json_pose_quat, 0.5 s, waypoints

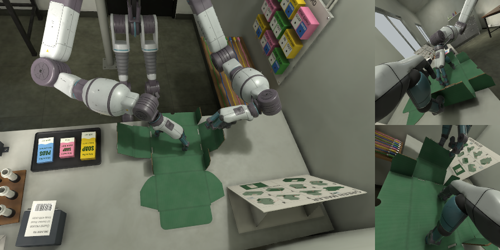R 672 101 20, 2 2 -100, 52 85 3, 119, tips 21 -12 151, 30 129 154, 6 130 155. L 685 286 132, 6 -36 -93, -12 92 -37, 38, tips 22 -17 143, 23 -98 144, 8 -54 93. Base. Camera 1132 -73 1005, -46 23 -86, 19 97 16
{"right": {"position": [0.672, 0.101, 0.020], "rotation": [0.009, 0.271, 0.962, 0.012], "gripper": 0.119, "thumb": [0.021, -0.012, 0.151], "index": [0.030, 0.129, 0.154], "middle": [0.006, 0.130, 0.155]}, "left": {"position": [0.685, 0.286, 0.132], "rotation": [0.019, -0.063, 0.980, -0.186], "gripper": 0.038, "thumb": [0.022, -0.017, 0.143], "index": [0.023, -0.098, 0.144], "middle": [0.008, -0.054, 0.093]}, "base": [0.000, 0.000, 0.000]}

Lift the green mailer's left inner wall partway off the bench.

{"right": {"position": [0.670, 0.102, 0.005], "rotation": [-0.001, 0.273, 0.962, 0.000], "thumb": [0.026, -0.009, 0.152], "middle": [0.006, 0.134, 0.155]}, "left": {"position": [0.690, 0.284, 0.173], "rotation": [0.014, -0.059, 0.981, -0.187], "gripper": 0.035, "thumb": [0.022, -0.020, 0.142], "index": [0.024, -0.096, 0.141], "middle": [0.008, -0.054, 0.094]}}
